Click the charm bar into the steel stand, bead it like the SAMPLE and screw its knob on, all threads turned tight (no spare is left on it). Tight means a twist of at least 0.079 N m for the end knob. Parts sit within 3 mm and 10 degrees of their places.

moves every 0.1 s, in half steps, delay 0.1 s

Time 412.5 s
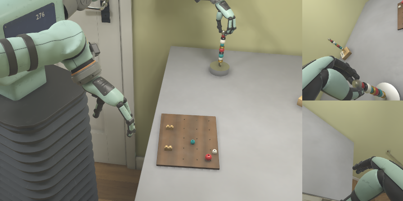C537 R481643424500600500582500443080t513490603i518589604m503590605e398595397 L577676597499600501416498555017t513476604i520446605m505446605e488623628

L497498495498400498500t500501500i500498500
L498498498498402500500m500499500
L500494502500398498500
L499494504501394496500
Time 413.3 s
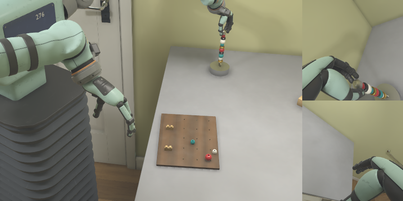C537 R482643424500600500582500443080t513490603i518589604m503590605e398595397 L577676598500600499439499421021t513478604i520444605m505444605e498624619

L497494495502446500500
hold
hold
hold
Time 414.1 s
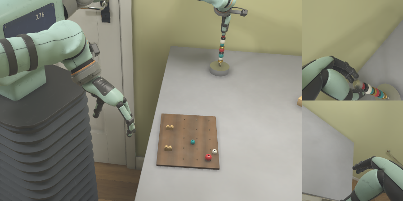C537 R482644424500600500582500443080t513490603i518589604m503590605e398595397 L577675597500600500475500403022t513478604i520443605m505444605e505628610

Li500505500
Lt500496500i500505500m500504500
L496496501500498500500t500501500i500505500m500504500
Li500501500
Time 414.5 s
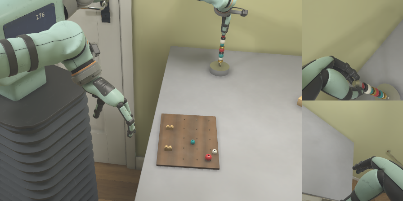C537 R482644424500600500582500443080t513490603i518589604m503590605e398595397 L577675597500600500475500403014t513474605i520448606m505447605e505628611

Lt500496499i499502499m501500500
Lt501490497i499503498m500500499
Lt501486496i499505498m500502498
Lm500504498
L498498500500514500500t501489497
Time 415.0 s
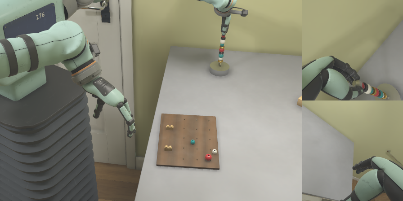C537 R482644423500600500582500443080t513490603i518589604m503590605e398595397 L577675597500600500476500403011t513473604i520449605m505448604e505628610

L498500500500548500500i499506498
L496500501500578500500
L496500501500596500500
L498502502498604500500
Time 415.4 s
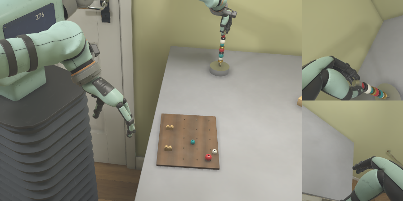C537 R481644423500600500582500443080t513490603i518589604m503590605e398595397 L577676597500600501438500422011t513473604i520449605m506449604e500625617

L498502500498606502500
L496502497498608502500e462442522
L496500497498606500500e471474518
L498498498498604498500e480548523
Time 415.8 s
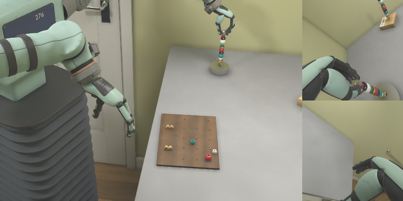C537 R482644424500600500582500443080t513490603i518589604m503590605e398596397 L577676597499600501400499501010t513472604i520449605m506448604e489611626

L500498502498602500500
L497500504498604500500
L498500498498608500500
L497498495498606500500
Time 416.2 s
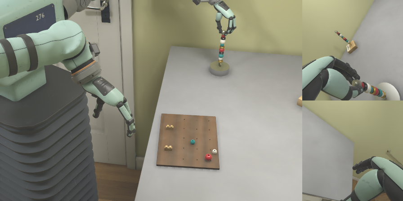C537 R482643424500600500582500443080t513490603i518589604m503590605e398596397 L577676597500600501431499572010t514472604i521449605m506449604e491632625

L497498495498596500500
L497498495498576500500
L497498495500540500500
L494498497502512500500
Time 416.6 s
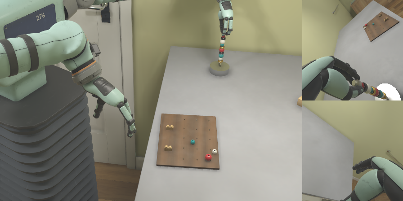C537 R482644424500600500582500443080t513490603i518589604m503590605e398596397 L577676597500600499478501598011t514473604i520450605m506449604e503636612

L494498497
hold
L496498497t500493498i499503499m500502499
L496496497t500498500i500501500m500501500
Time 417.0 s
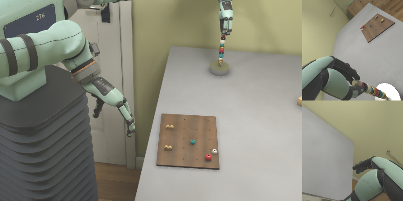C537 R482643424500600500582500443080t513490603i518589604m503590605e398596397 L577676597500600500479500598011t514473604i520450605m506449604e503636612

L496494497500490500500t500501500i500499500m500499500
L496494497500456500500t500501500i500498500m500498500
L496496499500424500500t500501500i500497500m500497500
L494496501500404500500t500501499i500497500m500497500
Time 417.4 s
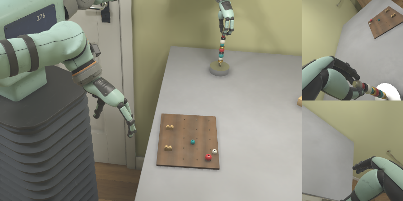C537 R482644423500600500582500443080t513490603i518589604m503590605e398596397 L577676597500600501457499590015t513476605i520448605m506448604e499635617

L496494501498394498500t501502499i500497500
L496494497499394496500t500502500m500498500
L497496493498398498500
L497498493498402500500i500499500e512414478
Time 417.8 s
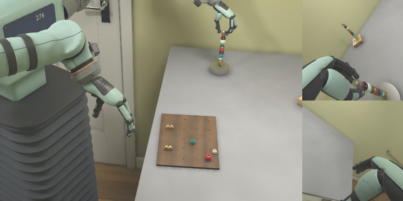C537 R481643424500600500582500443080t513490603i518589604m503590605e398596397 L577676597499600501403499524020t514478604i520445605m506445604e488614627

L498498498498402500500m500499501
L499494504500398498500
L499494504503392496500
L498494502503392496500
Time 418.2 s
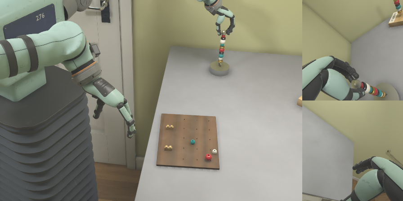C537 R482644424500600500582500443080t513490603i518589604m503590605e398596397 L577676597499600499415499448021t513478605i520444605m506444605e493617623

L498494500502394498500
L499494496502402500500t499500500i500499500
L497494493502418500500
L497494495502450500500
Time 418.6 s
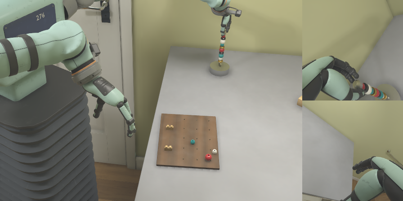C537 R482644423500600500582500443080t513490603i518589604m503590605e398596397 L577676597501600499472499404021t513478605i520443605m506444605e504628612

hold
L494496499502498502500
hold
hold
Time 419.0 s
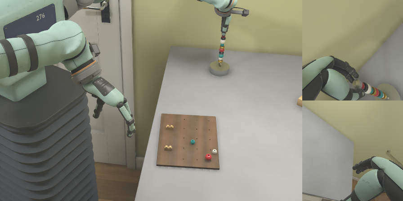C537 R482643424500600500582500443080t513490603i518589604m503590605e398596397 L577675597500600500479500402022t513478605i520443605m506444605e506629610

Lt500497500i500502500m500502500
Lt500494500i500504500m500505500
Li500504500m500505500
Lt500495500i500505500m500505500
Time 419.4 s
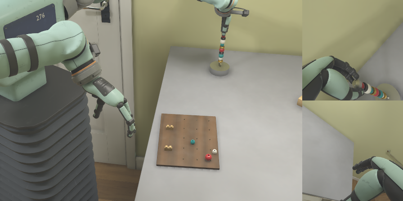C537 R482644423500600500582500443080t513490603i518589604m503590605e398596397 L577675597500600500479500402016t513474605i520446605m506447605e506629609

L496496501t500500499i500505500m500500499
Li500505500m500500499
Lt500495499i499501500m500503499
Lt501488497i499502498m499506498
L496496499500504500500i499502499m499505499
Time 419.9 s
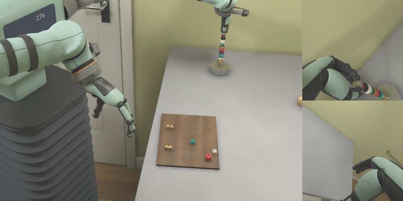C537 R482644424500600500582500443080t513490603i518589604m503590605e398596397 L577675597500600500479500402013t513475604i521449606m506448605e506629610

L496498499500528500500t501488497i499504499m500505499
L498502502500560500500i499505499m500506498
L496502501498582500500t500487496i499506498
L496500501498592500500t500486495m500506497
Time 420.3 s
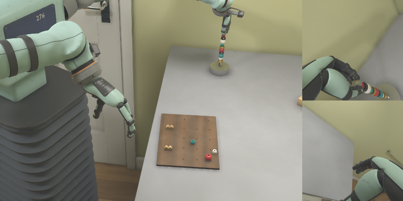C537 R482644423500600500582500443080t513490603i518589604m503590605e398596397 L577676597500600500450500413011t514473605i520449605m505449605e499625618

L498500502500596500500t500484494i499507497m500507497
L498502500500598500500t499485495
L498502498498598502500
L496500497498598502500i498507498e476464512
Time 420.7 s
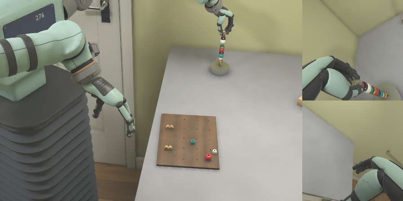C537 R481643424500600500582500443080t513490603i518589604m503590605e398596397 L577676597500600501408500460010t514472604i521449605m505450605e492615624

L498500498498588500500
L500500500498576498500
L498502500498566498500
L496502499498558500500
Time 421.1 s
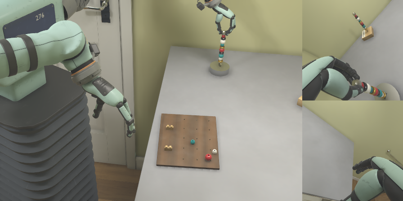C537 R482644424500600500582500443080t513490603i518589604m503590605e398596397 L577676597500600501403500525010t514472604i520449605m505449605e488615627

L496502497500554500500
L498504498500552500500t497485495
L496504497500552502500
L496502497500552502500
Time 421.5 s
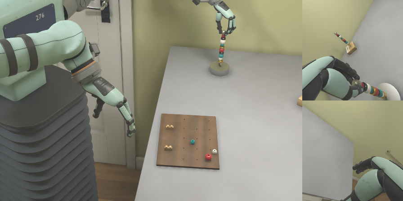C537 R482643424500600500582500443080t513490603i518589604m503590605e398596397 L577676597500600500425500566010t514472604i520449605m505450605e490630626

L496502497498554500500
L496502497498554500500
L496504497500552500500
L496502497502550500500
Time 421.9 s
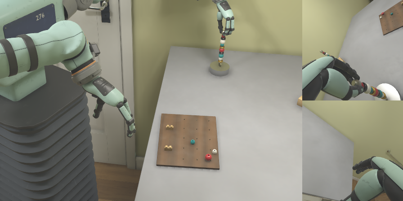C537 R482644424500600500582500443080t513490603i518589604m503590605e398596397 L577676597500600499457501590010t514472604i520449605m505450605e498635618

L496502497502534500500
Lt495485495i499506498
hold
hold
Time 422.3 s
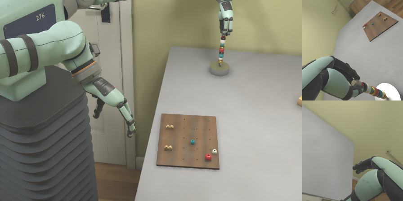C537 R482644423500600500582500443080t513490603i518589604m503590605e398596397 L577676597501600500475500597010t515472605i520449605m505450605e502636613

L496500497t496488496i500504498m500505498
L496498497t498495499i500502500m500502500
L496496497t500501500i500499500m500499500
Lt500501500m500499500
L494494497t499502500i500498500m500498500
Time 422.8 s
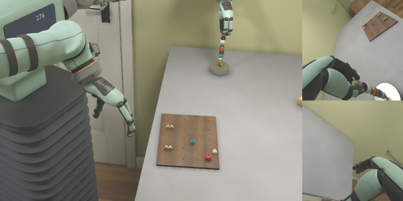C537 R482644424500600500582500443080t513490603i518589604m503590605e398596397 L577676597500600500475500597012t516474605i520448605m505449605e502635613

Lt499502500i500497500m500497500
Lt499503499i500496500m500496499
Lt500503500m500497500
Lt500502500
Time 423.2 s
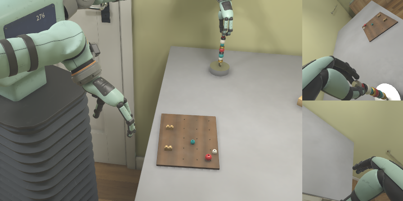C537 R482644424500600500582500443080t513490603i518589604m503590605e398596397 L577676597500600500475500597018t515477605i520445605m505446604e502635614

Lt499501500m500498500
L498496500500496500500m500499500
L498496500500472500500t498500499i500499500
L496494497500444500500t499500500
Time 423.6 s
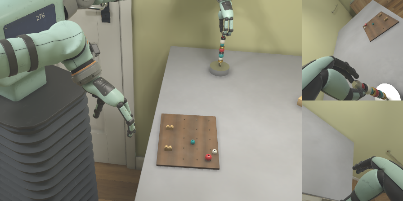C537 R482644423500600500582500443080t513490603i518589604m503590605e398596397 L577676597500600500466500594021t514478605i520444605m505444605e500635616

L494494499498426500500
L496494501498418498500
L498496500500416498500
L498496498500418498500e475412518
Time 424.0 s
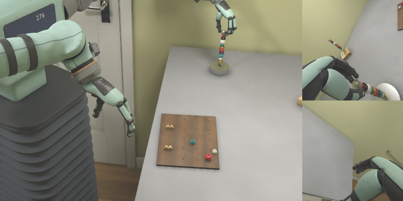C537 R481643424500600500582500443080t513490603i518589604m503590605e398596397 L577675597500600501424499565022t513478605i520443605m505444605e490630626

L497496495498424498500
L497496495498438498500
L496496499498464498500
L496496501
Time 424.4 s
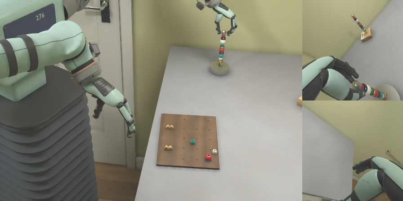C537 R482644423500600500582500443080t513490603i518589604m503590605e398596397 L577675596501600500401501517022t513478605i520443605m505444605e488609625

hold
hold
hold
hold
